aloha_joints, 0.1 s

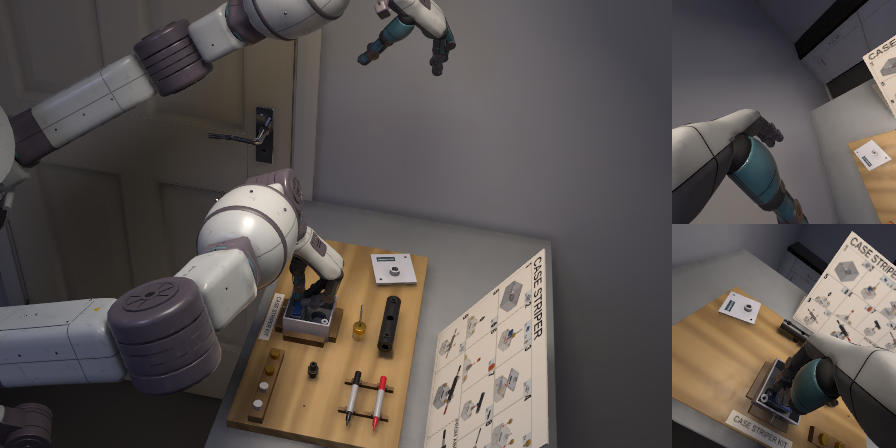R joints 151 27 -112 103 87 -78 97, 744 -3 88, -22 9 -97, 90 -35 -24, 0, tips 21 52 153, 33 64 154, 9 64 154. L joints 150 11 -67 37 53 -105 9, 939 195 477, -16 34 -93, -99 -4 16, 119, tips 21 14 152, 30 -130 154, 6 -130 154. Torso joints 289. Base. Camera 548 -1090 1157, 17 76 -63, 98 -17 6
[2.620, 0.197, -1.164, 0.637, 0.921, -1.836, 0.152, 1.00, 0.021, 0.014, 0.152, 0.030, -0.130, 0.154, 0.006, -0.130, 0.154, 2.642, 0.464, -1.950, 1.806, 1.516, -1.355, 1.687, 0.00, 0.021, 0.052, 0.153, 0.033, 0.064, 0.154, 0.009, 0.064, 0.154, 0.289, 0.000, 0.000, 0.000]

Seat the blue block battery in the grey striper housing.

[2.620, 0.198, -1.163, 0.640, 0.921, -1.837, 0.153, 1.00, 0.021, 0.013, 0.152, 0.030, -0.130, 0.154, 0.006, -0.130, 0.154, 2.651, 0.463, -1.955, 1.825, 1.490, -1.355, 1.711, 0.00, 0.021, 0.054, 0.153, 0.034, 0.063, 0.154, 0.009, 0.063, 0.154, 0.289, 0.000, 0.000, 0.000]
